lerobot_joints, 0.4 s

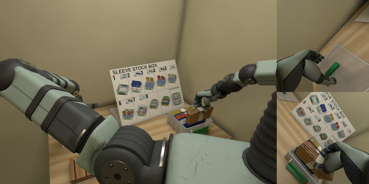R joints 124 14 51 94 27 -6 -44, 553 12 148, 0 3 -100, 75 66 2, 23, tips 12 18 104, 18 53 105, 4 53 104, -11 53 102. L joints 165 65 -19 102 35 17 -26, 418 577 54, 1 0 -100, -69 -73 -1, 66, tips 12 0 104, 18 -78 105, 3 -79 105, -10 -80 102. Torso joints 643. Base. Camera -138 148 584, 85 19 -49, 24 -97 3
{"right_j1.pos": 124.0, "right_j2.pos": 14.0, "right_j3.pos": 50.6, "right_j4.pos": 93.9, "right_j5.pos": 26.7, "right_j6.pos": -6.2, "right_j7.pos": -43.5, "right_grip.pos": 28, "right_thumb_x.pos": 12.4, "right_thumb_y.pos": 18.1, "right_thumb_z.pos": 104.4, "right_index_x.pos": 17.9, "right_index_y.pos": 53.4, "right_index_z.pos": 105.1, "right_middle_x.pos": 3.8, "right_middle_y.pos": 53.3, "right_middle_z.pos": 104.5, "right_ring_x.pos": -10.5, "right_ring_y.pos": 53.0, "right_ring_z.pos": 101.7, "left_j1.pos": 165.3, "left_j2.pos": 65.0, "left_j3.pos": -18.6, "left_j4.pos": 101.7, "left_j5.pos": 35.0, "left_j6.pos": 16.7, "left_j7.pos": -26.4, "left_grip.pos": 82, "left_thumb_x.pos": 12.4, "left_thumb_y.pos": 0.1, "left_thumb_z.pos": 104.4, "left_index_x.pos": 17.8, "left_index_y.pos": -78.1, "left_index_z.pos": 105.2, "left_middle_x.pos": 3.2, "left_middle_y.pos": -79.3, "left_middle_z.pos": 105.1, "left_ring_x.pos": -10.0, "left_ring_y.pos": -80.3, "left_ring_z.pos": 102.2, "t1.pos": 642.8, "forward.pos": 0.0, "left.pos": 0.0, "turn_left.pos": 0.0}

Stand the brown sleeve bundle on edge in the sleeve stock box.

{"right_j1.pos": 118.7, "right_j2.pos": 13.5, "right_j3.pos": 48.9, "right_j4.pos": 93.5, "right_j5.pos": 23.9, "right_j6.pos": -1.8, "right_j7.pos": -45.2, "right_grip.pos": 9, "right_thumb_x.pos": 12.5, "right_thumb_y.pos": 29.9, "right_thumb_z.pos": 101.6, "right_index_x.pos": 17.5, "right_index_y.pos": 47.7, "right_index_z.pos": 103.7, "right_middle_x.pos": 4.0, "right_middle_y.pos": 49.7, "right_middle_z.pos": 103.0, "right_ring_x.pos": -10.3, "right_ring_y.pos": 51.7, "right_ring_z.pos": 101.3, "left_j1.pos": 165.3, "left_j2.pos": 65.0, "left_j3.pos": -18.6, "left_j4.pos": 101.7, "left_j5.pos": 35.0, "left_j6.pos": 16.7, "left_j7.pos": -26.4, "left_grip.pos": 51, "left_thumb_x.pos": 12.5, "left_thumb_y.pos": -11.8, "left_thumb_z.pos": 104.4, "left_index_x.pos": 17.8, "left_index_y.pos": -65.9, "left_index_z.pos": 105.2, "left_middle_x.pos": 3.2, "left_middle_y.pos": -64.9, "left_middle_z.pos": 105.1, "left_ring_x.pos": -10.0, "left_ring_y.pos": -65.8, "left_ring_z.pos": 102.2, "t1.pos": 642.7, "forward.pos": 0.0, "left.pos": 0.0, "turn_left.pos": 0.0}
